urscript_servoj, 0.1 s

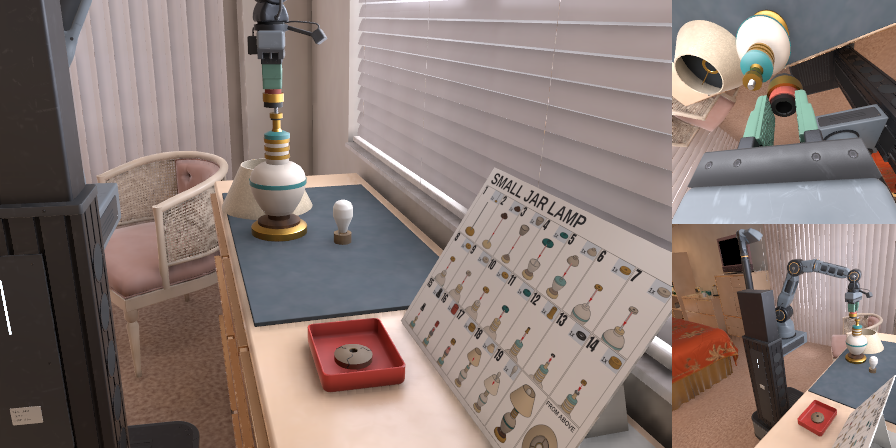R joints 73 17 91 0 73 -156, 193 -438 362, 0 0 -100, -99 12 0, 27. Torso joints 512. Base. Camera -1107 -350 498, 93 -16 -33, -17 -99 0
servoj([1.2759, 0.2964, 1.5795, -0.0018, 1.2696, -2.7275])
rq_move(181)
set_torso([0.512])
set_base([0.000, 0.000, 0.0000])

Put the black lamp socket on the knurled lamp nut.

servoj([1.2182, 0.3383, 1.4973, 0.0058, 1.3061, -2.8726])
rq_move(203)
